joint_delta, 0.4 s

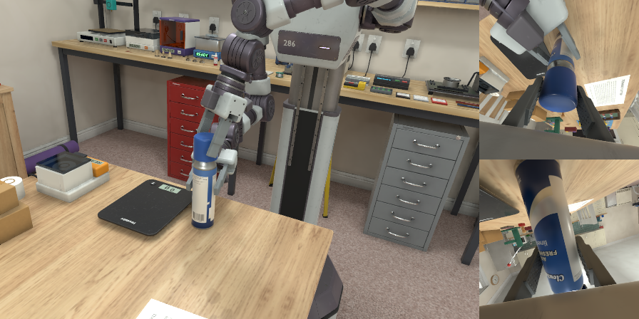R joints -10 -8 0 104 -13 -19 -7, 553 -101 858, 95 22 -23, -22 97 0, 55. L joints 102 -5 -117 90 -53 -8 151, 540 -106 951, 33 -19 -93, 56 83 3, 56. Torso joints 768. Camera 1185 232 1273, -84 -33 -42, -40 92 8

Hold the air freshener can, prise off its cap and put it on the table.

R498500500506501490500487 L523515526511487528502486
